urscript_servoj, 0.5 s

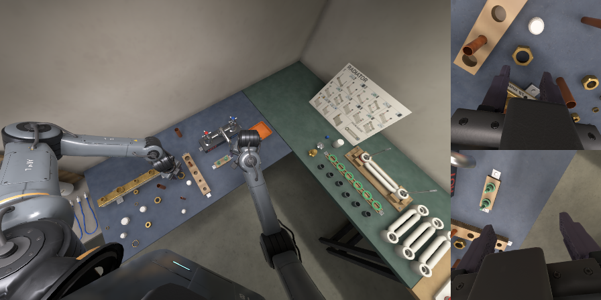R joints 19 -9 -37 84 17 -106 22, 462 33 231, 0 0 -100, 0 -100 0, 94. L joints 56 64 -106 110 -48 -28 31, 289 335 115, 0 0 -100, -99 10 0, 46. Torso joints 637. Base. Head 22 69. Camera 212 21 944, 34 14 -93, 37 -93 0
servoj([0.3383, -0.1645, -0.6533, 1.4672, 0.2947, -1.8453, 0.3828]) # right
rq_move(0) # right
servoj([0.9717, 1.1214, -1.8459, 1.9117, -0.8430, -0.4870, 0.5391]) # left
rq_move(132) # left
set_torso([0.637])
set_base([0.000, 0.000, 0.0000])
set_head([0.3824, 1.1992])

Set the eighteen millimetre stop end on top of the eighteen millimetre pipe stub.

servoj([0.3382, -0.1644, -0.6530, 1.4683, 0.2947, -1.8461, 0.3826]) # right
servoj([0.7928, 0.9972, -1.7375, 1.8213, -0.8066, -0.5693, 1.5639]) # left
set_base([0.000, 0.000, -0.0003])
set_head([0.3845, 1.1991])
